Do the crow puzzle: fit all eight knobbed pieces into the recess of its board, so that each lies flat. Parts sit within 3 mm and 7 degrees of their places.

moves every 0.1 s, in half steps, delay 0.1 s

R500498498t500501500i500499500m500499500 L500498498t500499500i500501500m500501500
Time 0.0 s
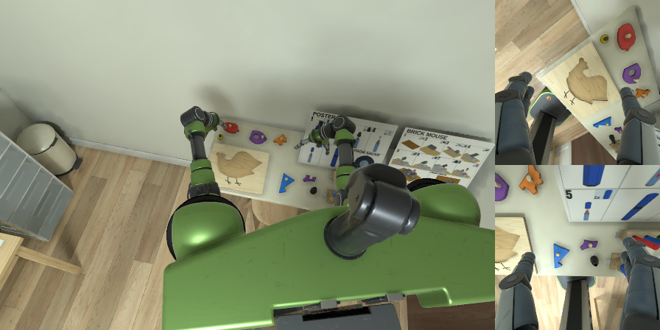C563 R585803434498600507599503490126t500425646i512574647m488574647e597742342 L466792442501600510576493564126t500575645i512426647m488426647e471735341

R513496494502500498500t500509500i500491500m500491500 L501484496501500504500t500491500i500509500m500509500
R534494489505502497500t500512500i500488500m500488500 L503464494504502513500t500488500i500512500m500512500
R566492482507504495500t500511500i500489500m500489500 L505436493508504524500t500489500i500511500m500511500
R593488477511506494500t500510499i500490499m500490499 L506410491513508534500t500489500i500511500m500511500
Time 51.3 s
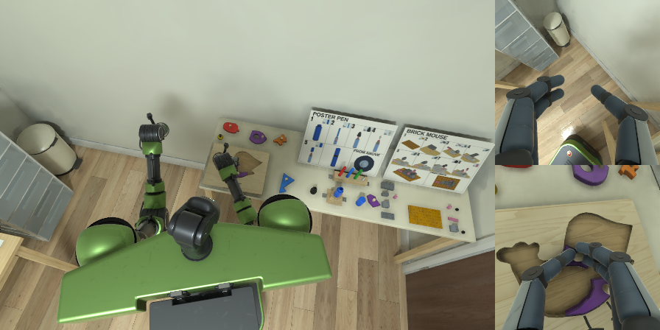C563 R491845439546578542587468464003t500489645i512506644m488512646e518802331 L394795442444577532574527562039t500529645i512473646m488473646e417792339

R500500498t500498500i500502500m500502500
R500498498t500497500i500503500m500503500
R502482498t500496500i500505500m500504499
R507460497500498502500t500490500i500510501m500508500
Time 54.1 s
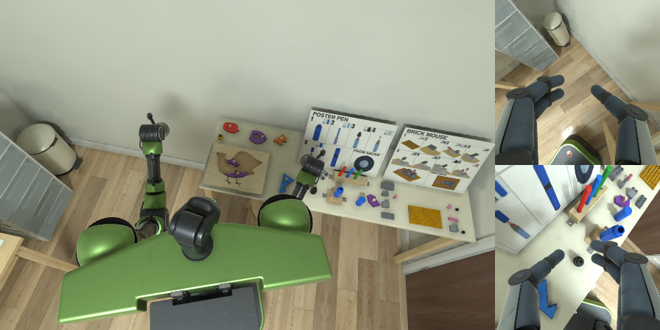C563 R597815410556582510553473419039t500471646i512527647m488528646e537804323 L394795442444577532574527562039t500529645i512473646m488473646e416792339

R627512464500520502500
R627512464500520500500
R625516464502520500500
R626518462502520500500
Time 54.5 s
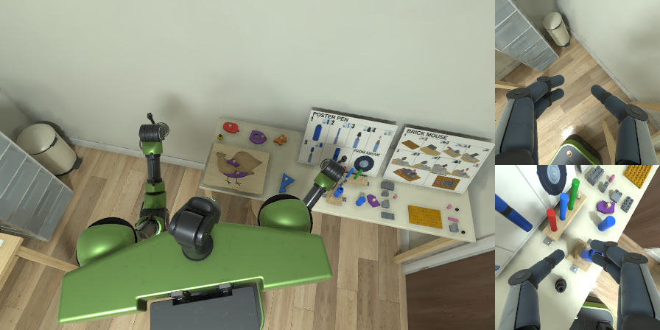C563 R619817404556583503543474414039t500471646i512527647m488528646e544802327 L394795442444577532574527562039t500529645i512473646m488473646e416792339

R625522464502520500500
R625526464502520500500
R623532465502520500500
R621536465502520500500
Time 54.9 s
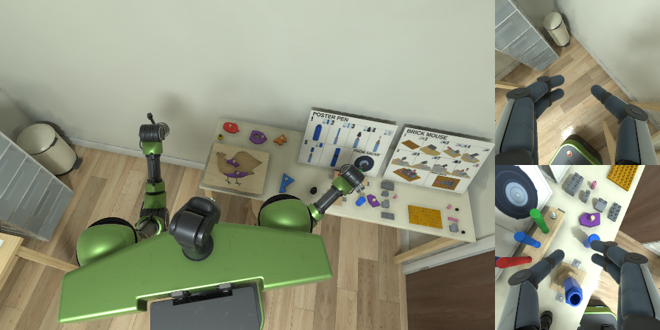C563 R641821398555583497533475409039t500471646i512527647m488528646e554799330 L394795442444577532574527562039t500529645i512473646m488473646e416792339

R615546466502520500500
R604552468502518500500
R587556474500516500500
R568556481500514500500
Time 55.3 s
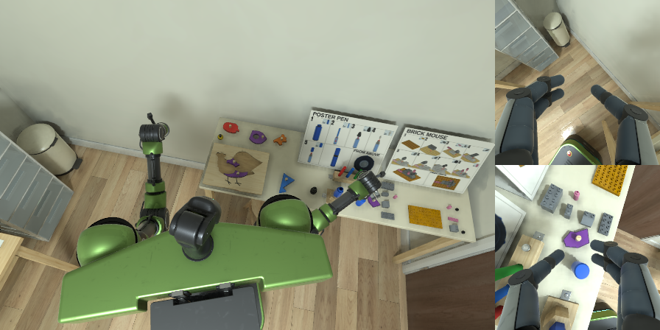C563 R661829392553584492522477405039t500471646i512527647m488528646e565794333 L394795442444577532574527562039t500529645i512473646m488473646e416792339

R545548487500510500500
R528540490502508498500
R513524494
hold
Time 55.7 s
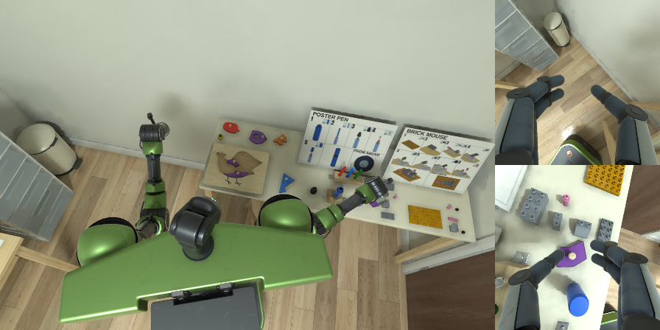C563 R671838389552584488515477404039t500471646i512527647m488528646e570791334 L394795442444577532574527562039t500529645i512473646m488473646e416792339

hold
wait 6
R496496497
hold
hold
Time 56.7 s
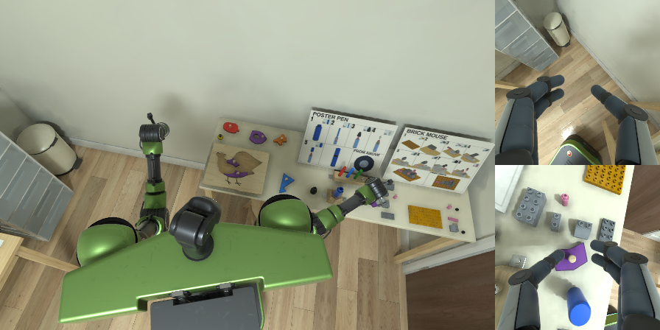C563 R672840389553584488514477404039t500471646i512527647m488528646e571791334 L394795442444577532574527562039t500529645i512473646m488473646e416792339

hold
R495510503500502500500t500505499i500496500m500497500
R493522505500504500500t500506499i500495500m500496500
R491530507500504500500t500506500i500495500m500496500
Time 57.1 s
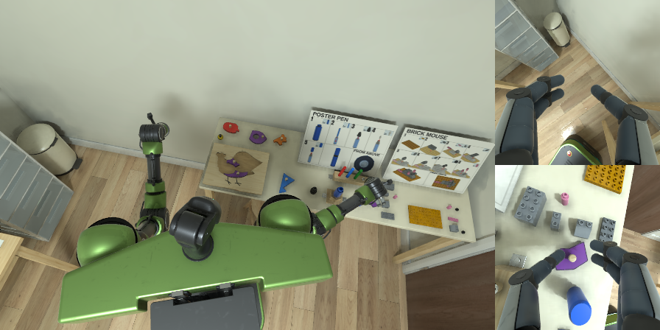C563 R671841389553584487514477404036t500474645i512526647m488527646e570791334 L394795442444577532574527562039t500529645i512473646m488473646e416791339

R493528505500504500500t500504500i500495500m500496500
R496522501t500504500i500495500m500496500
R498514500t500505500i500495500m500496500
R498508498t500505500i500495500m500496500
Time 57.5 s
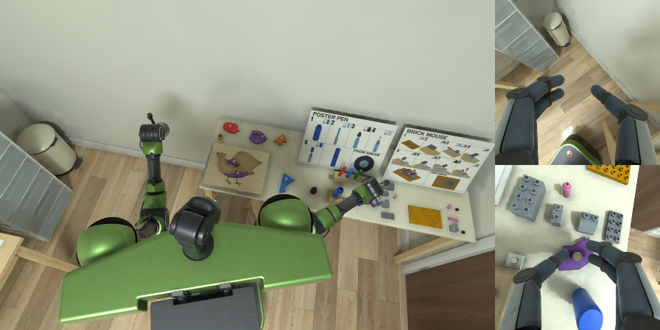C563 R670845390552584486512477403025t500479645i512520647m488522646e570791335 L394795442444577532574527562039t500529645i512473646m488473646e416791339

Rt500505500i500495500m500496500
Rt500505500i500495500m500496500
Rt500505500i500495500m500496500
Rt500504500i500495500m500496500
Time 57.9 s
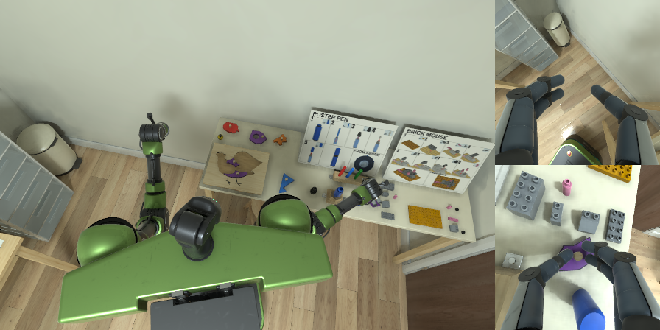C563 R670846390552584486512477403013t500486645i512514647m488518646e570791335 L394795442444577532574527562039t500529645i512473646m488473646e416792339

Rm500496500
Rm500496500
R498496498m500496500
R498492498t500503499i500498499m500499499
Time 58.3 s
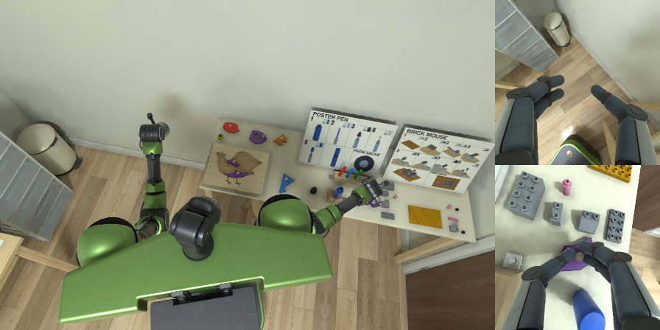C563 R670846390552584486512477403007t500488646i512510647m488514647e570791335 L394795442444577532574527562039t500529645i512473646m488473646e416792339

R498486498t500506497i500496498m500497498
R498476498t500509496i500494498m500495498
R498468498t500507497i500495498m500494498
R498466498
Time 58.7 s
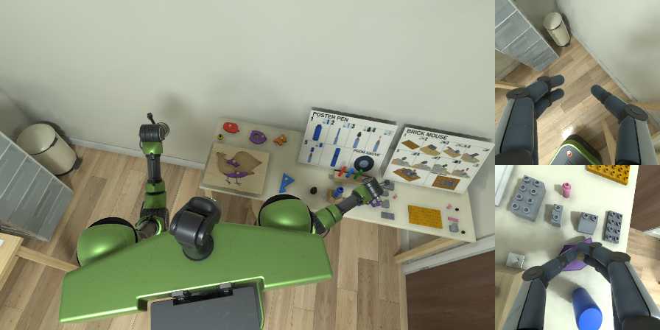C563 R670844390552584486512477403002t500491644i512506645m488515646e570791334 L394795442444577532574527562039t500529645i512473646m488473646e416792339

R498468498m500492497
R500478498
hold
hold
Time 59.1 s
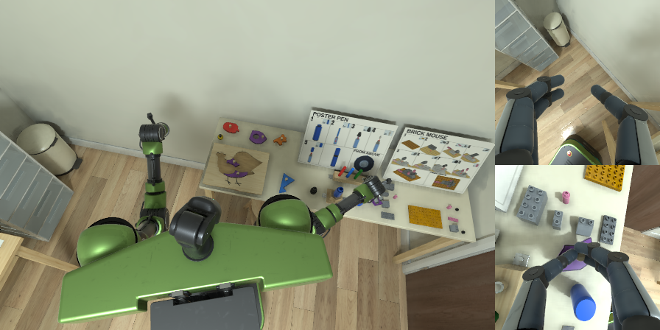C563 R670840390552584486512477403001t500492644i512504644m488515646e570791334 L394795442444577532574527562039t500529645i512473646m488473646e416792339

hold
R493476503500496500500
R486454510500492500500
R472426520498486500500
R455410525498482502500
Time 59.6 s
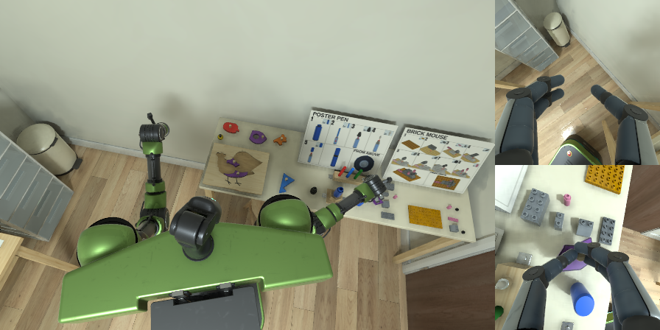C563 R670837391553584487514477404001t500492644i512504644m488515646e570791335 L394795442444576532574527562039t500529645i512473646m488473646e416792339

R432406530498478502500
R410412530498478502500
R390428529496476499500t500504499m500491497
R377444531496476499500
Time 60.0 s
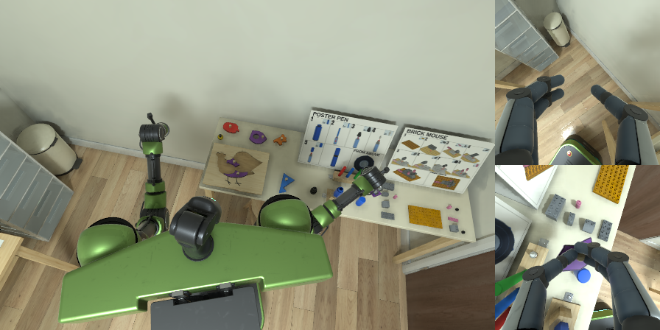C563 R660822396553584492525476406001t500492644i512504644m488515646e566793335 L394795442444576532574527562039t500529645i512473646m488473646e416792339

R370462530496476501500
R368474527496476501500
R366484527498476502500
R364492527498476500500
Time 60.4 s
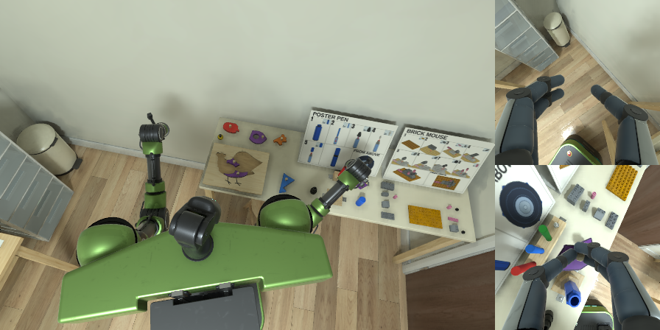C563 R639814402554584498538474411001t500491645i512504644m488514646e557797334 L394795442444577532574527562039t500529645i512473646m488473646e416792339

R362498526498476500500
R362504524496476499500
R364508525496476501500
R364512525498476502500
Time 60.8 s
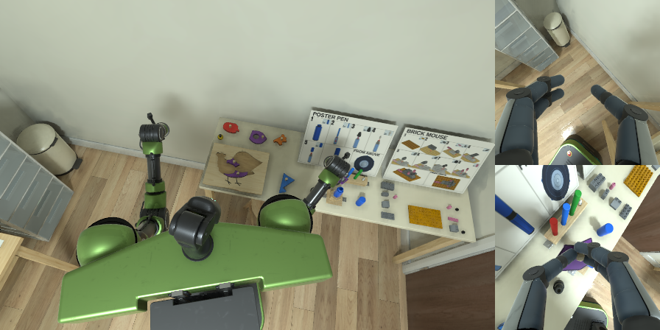C563 R616813407555583505550472418001t500491645i512504644m488514646e546801330 L394795442444577532574527562039t500529645i512473646m488473646e416791339

R366514525498476502500
R367516523498474500500
R367518523498474500500
R367522523498476500500
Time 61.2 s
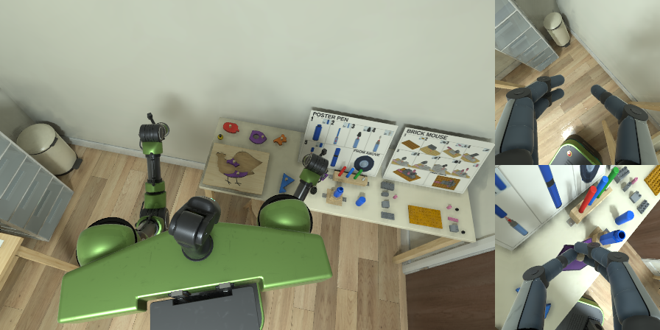C563 R593816412554584511561470427001t500491645i512504644m488514646e537803325 L394795442444577532574527562039t500529645i512473646m488473646e417791339

R366522525498476500500
R366524525498476500500
R366526525498476500500
R369528523498476500500
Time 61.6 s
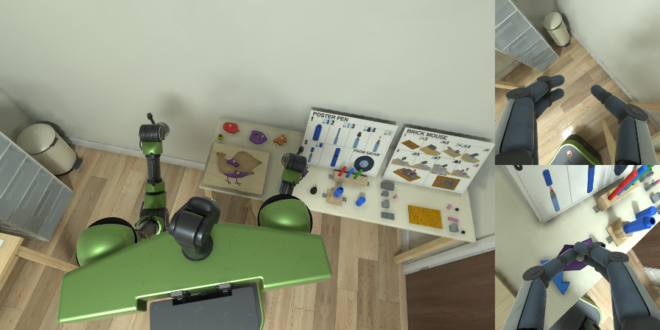C563 R570820417552583517571469437001t500491645i512504644m488514646e532804320 L394795442444577532574527562039t500529645i512473646m488473646e417791339

R369528523498474500500
R371528524498474500500
R369530523498474500500
R369532523498476500500
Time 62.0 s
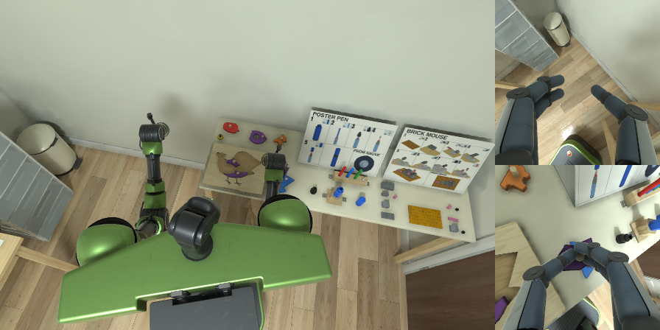C563 R547825421550583524579467448001t500491645i512504644m488514646e529805319 L394795442444577532574527562039t500529645i512473646m488473646e417791339

R369532523498476500500
R371532524498476500500
R375534522500476500500
R383536520500476500500
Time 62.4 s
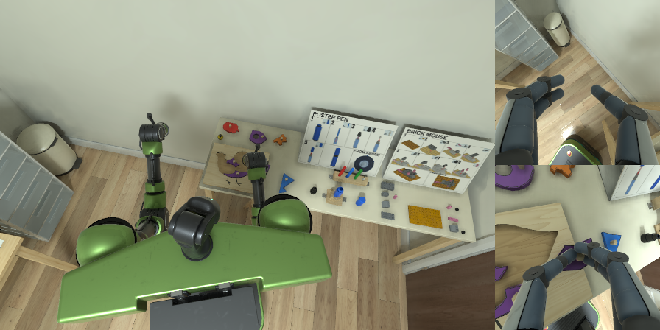C563 R525831426548583529585465461001t500491645i512504644m488514646e526804321 L394795442444577532574527562039t500529645i512473646m488473646e417792339

R398534516500480500500
R419534513498486500500
R444530507500492502500
R467526505
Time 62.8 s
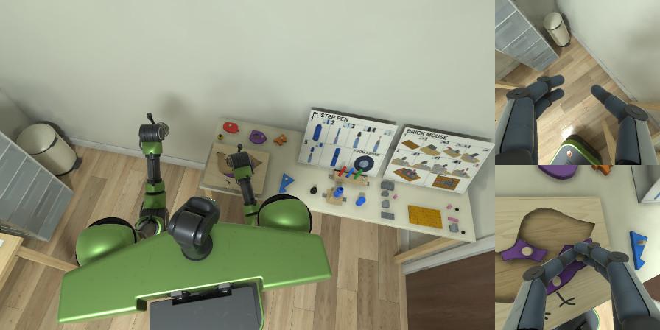C563 R506837430545583534589464471001t500491645i512504644m488514646e523803325 L394795442444577532574527562039t500529645i512473646m488473646e417792339

R486518500
hold
hold
R500500498
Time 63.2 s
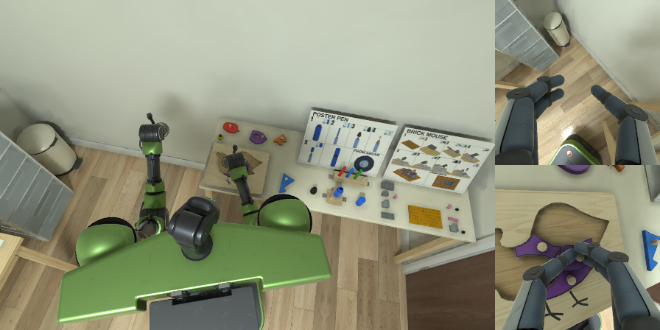C563 R502840430543583535589465472001t500491645i512504644m488514646e522803326 L394795442444577532574527562039t500529645i512473646m488473646e417792339

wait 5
R502498498
hold
Ri500499500m500491496
hold
hold
R500502500500496502500
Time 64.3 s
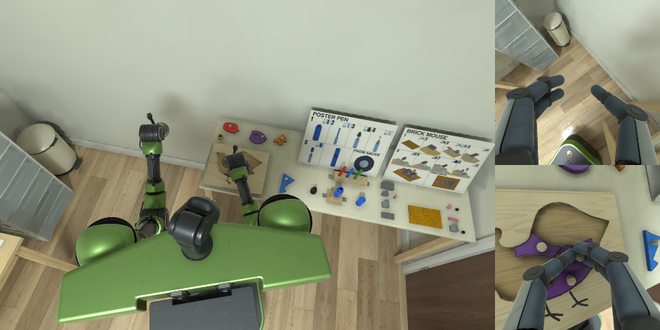C563 R502841430543583535590465472001t500491645i512503644m488514646e522803326 L394795442444577532574527562039t500529645i512473646m488473646e416792339

R500506500500494502500
R502508500500494502500
R502510498
R500510498
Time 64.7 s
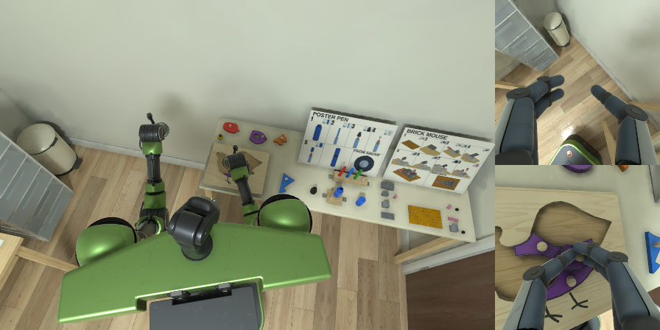C563 R502842431542584536591466475001t500491645i512503644m488514646e523803325 L394795442444577532574527562039t500529645i512473646m488473646e416792339

R500512498
R498510498
R498508498
R496506497502502500500
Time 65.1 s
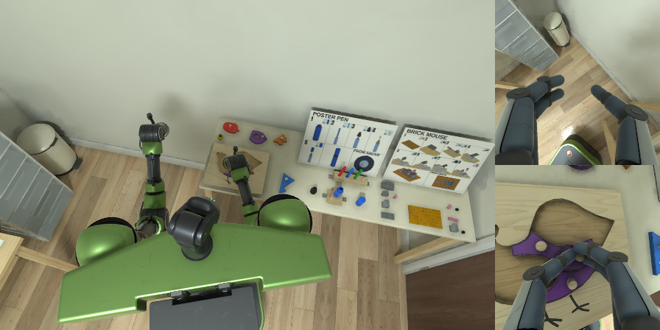C563 R502844431541584536591466475001t500491645i512503644m488514646e523803325 L394795442444577532574527562039t500529645i512473646m488473646e416792339

hold
R498502498
R498502498500502500500
hold
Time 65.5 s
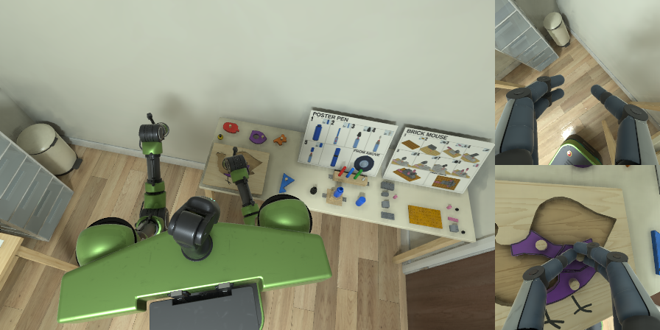C563 R502845431541583536591466474001t500491645i512503644m488514646e523804325 L394795442444577532574527562039t500529645i512473646m488473646e416792339

hold
R500500498
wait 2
R500500498500502500500t500502499m500495498
Rt500501500m500499500
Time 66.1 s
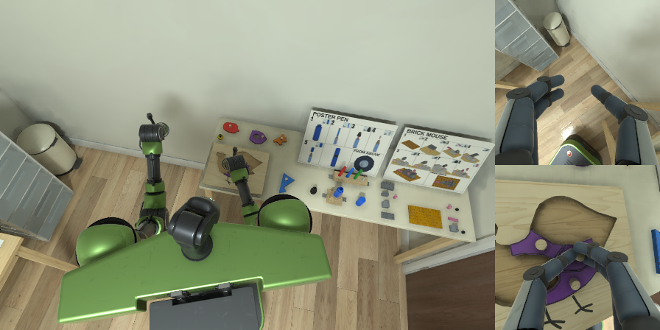C563 R502845430542584536590466474000t500491645i512503644m488514646e523804325 L394795442444577532574527562039t500529645i512473646m488473646e416792339

R500500498500504500500t500498500i500502500m500501500
R502498498500502500500t500497500i500503500m500503500
R504486501500500500500t500495500i500505500m500504500
R509470506500496500500t500489500i500512501m500508500
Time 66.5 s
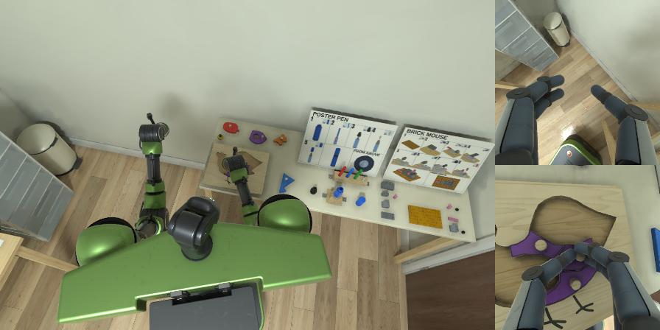C563 R502845430542584535590466472004t500489644i512505644m488517646e523803325 L394795442444577532574527562039t500529645i512473646m488473646e416792339

R525454522502500500500t500482501i500520502m500514500
R546450540506504499500i500518502m500510500
R568456558508510499500i500513501m500505500
R585466573511514498500t500497500i500506501
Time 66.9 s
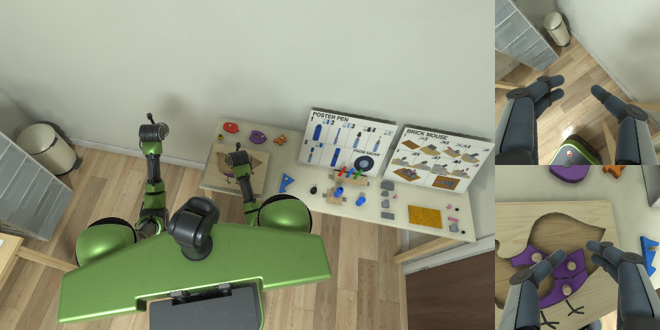C563 R507838435542583536590467471036t500473645i512523646m488529646e523803327 L394795442444577532574527562039t500529645i512473646m488473646e416792339

R594478580511516498500m500499500
R598484583512516498500
R598492583512514498500i500501500
R598496583513514496500
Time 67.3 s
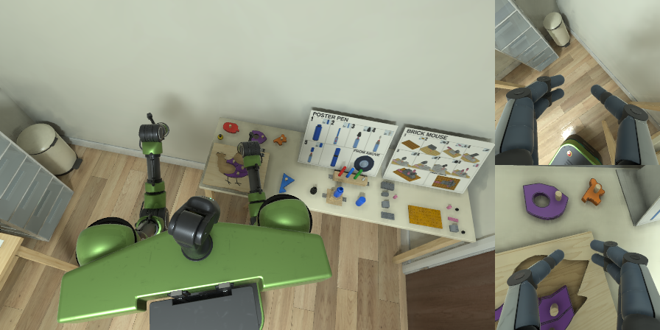C563 R523834449546580537586468461040t500471645i512527647m488528646e524801336 L394795442444577532574527562039t500529645i512473646m488473646e416792339

R598500585513514496500
R598502585513514496500
R596506582511514496500
R591510578511514496500
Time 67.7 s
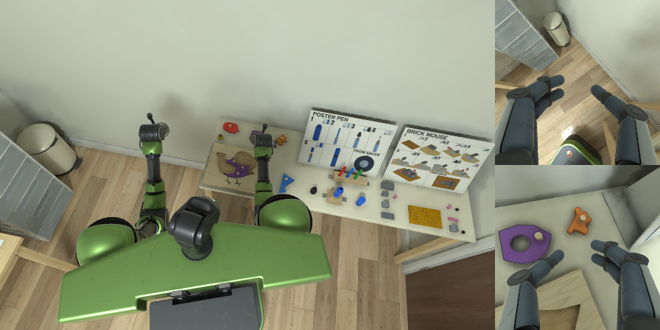C563 R540835464551577538582469452040t500471645i512528647m488528646e527797346 L394795442444577532574527562039t500529645i512473646m488473646e416792339

R578512567511512498500
R566516555509510497500
R547516538507508497500
R532516526
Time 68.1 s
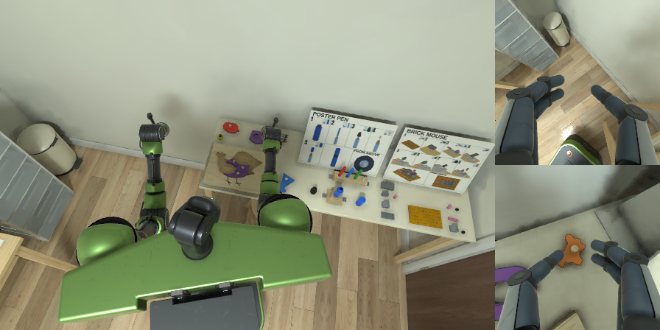C563 R554837475555574538578470445040t500471645i512528647m488528646e531792356 L394795442444577532574527562039t500529645i512473646m488473646e416792339

R516512513
R507504505502502500500
hold
hold
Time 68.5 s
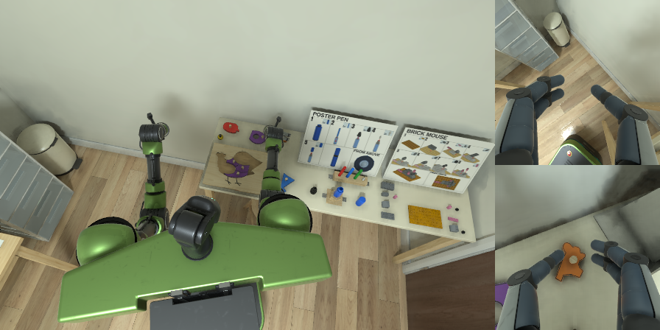C563 R557839478557573538576471443040t500471645i512528647m488528646e532790360 L394795442444577532574527562039t500529645i512473646m488473646e417792339

hold
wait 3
R498510498t500504500i500496500m500496500
R496522497t500505500i500495500
R496530499i500495500m500496500
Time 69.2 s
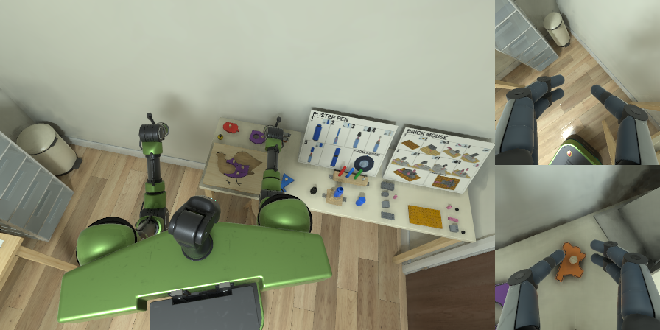C563 R557840478557573538576471442036t500473645i512526647m488526646e532790360 L394795442444577532574527562039t500529645i512473646m488473646e417792339

R496530499502500500500t500505500i500495500m500496500
R498524500t500505500i500495500m500496500
R498518498i500495500m500496500
Rt500505500i500495500m500496500
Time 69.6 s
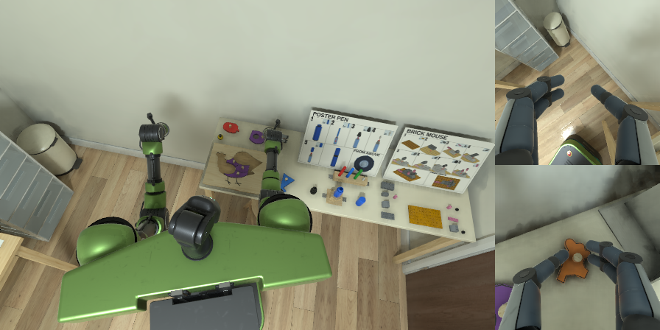C563 R556846478557573538576471442025t500479645i512520647m488522646e532790360 L394795442444577532574527562039t500529645i512473646m488473646e416792339

Rt500505500i500495500m500496500
Ri500495500m500496500
Rt500505500i500495500m500496500
Rt500505500i500495500m500496500
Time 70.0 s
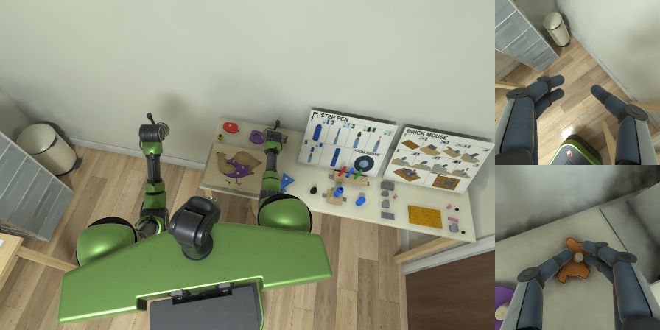C563 R556846478557573538576471442015t500484645i512515647m488517646e532790360 L394795442444577532574527562039t500529645i512473646m488473646e416792339

Rm500496500
Rm500496500
Rt500500501m500499500
R500492498t500503499i500498499m500498499
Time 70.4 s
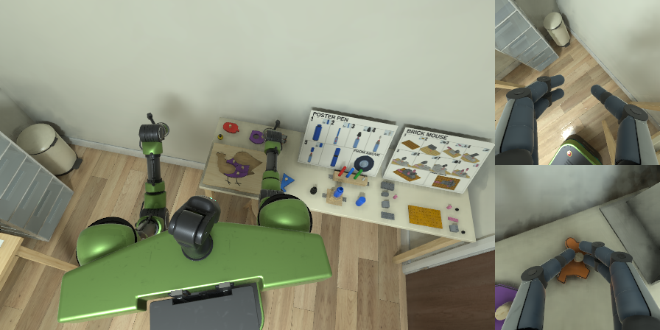C563 R556846478557573538576471442008t500488646i512511647m488514647e532790360 L394795442444577532574527562039t500529645i512473646m488473646e416792339

R500486498t500507497i500496498m500496498
R500476498t500509496i500494498m500494498
R498468498i500495498m500494498
R498466498m500492498
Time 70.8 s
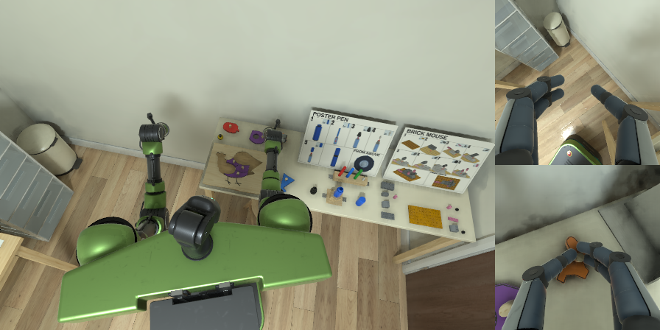C563 R556844478557573539576471442003t500491644i512506645m488514647e532790360 L394795442444577532574527562039t500529645i512473646m488473646e416792339

R499470496t500505498m500491497
R500478498i500499500
hold
R500494498
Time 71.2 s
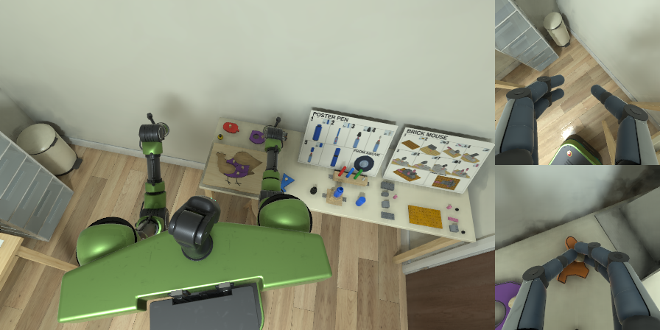C563 R556840478557573539576471442001t500491644i512504644m488515647e532790359 L394795442444577532574527562039t500529645i512473646m488473646e416792339

hold
hold
R498498498
hold
hold
R498498498
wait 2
R479490491498492500500
R458482481498484498500
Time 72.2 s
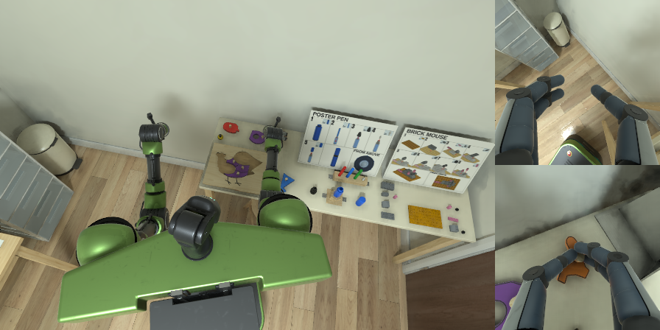C563 R556840478557573538576471442001t500491644i512504644m488515647e532790360 L394795442444577532574527562039t500529645i512473646m488473646e416792339

R430476468496474497500
R409472459496466497500
R390476452494458497500t500504499m500490496
R381480446494454497500
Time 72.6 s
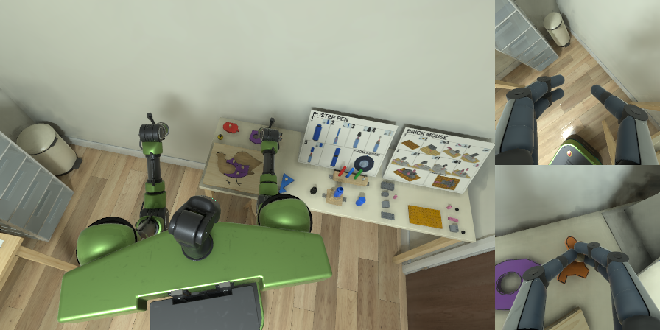C563 R546836474552573544583470453001t500491644i512504644m488515647e529793354 L394795442444577532574527562039t500529645i512473646m488473646e417792339

R377484446494452497500
R375488445495454495500
R373492445495454495500m500492497
R373496445495452495500
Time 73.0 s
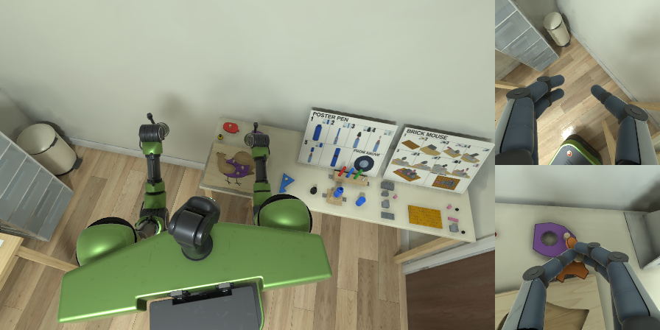C563 R525834465540573555592467478002t500490645i512504644m488514646e526798345 L394795442444577532574527562039t500529645i512473646m488473646e416792339

R375496445495452495500t500504498
R375498445497452495500
R375504445497452495500t500504499i500501501
R377508448497454495500
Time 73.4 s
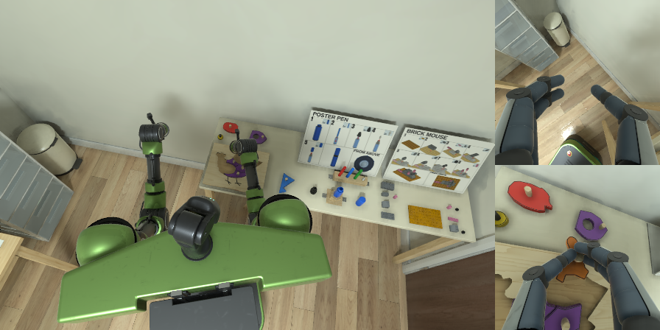C563 R503833457526574562593463505002t500490645i512504644m488514646e522800339 L394795442444577532574527562039t500529645i512473646m488473646e417792339

R384512451497456495500t500505498i500499500
R394516454497460495500
R415522462499468496500t500504499i500500499m500493498
R438524472498478498500t500503499i500501500m500494498
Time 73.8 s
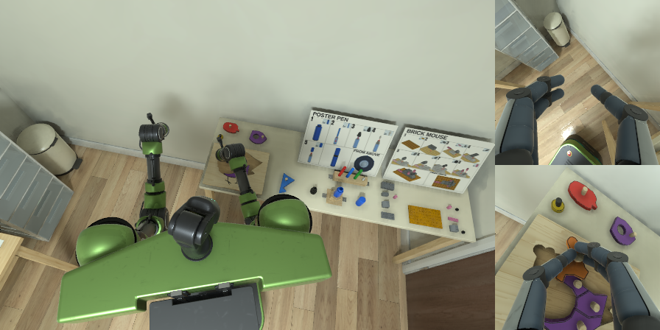C563 R483835448512574566587460530002t500490645i512504645m488514646e519801336 L394795442444577532574527562039t500529645i512473646m488473646e417792339

R460526481t500502499i500502501
R478526488m500495498
R489518494
hold
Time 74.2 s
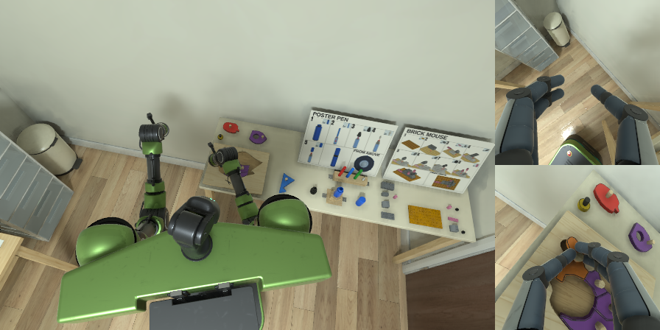C563 R474840445506575566583460538003t500489645i512505645m488514646e517801335 L394795442444577532574527562039t500529645i512473646m488473646e417792339

Rt500504499m500494498
Ri500499500
hold
hold
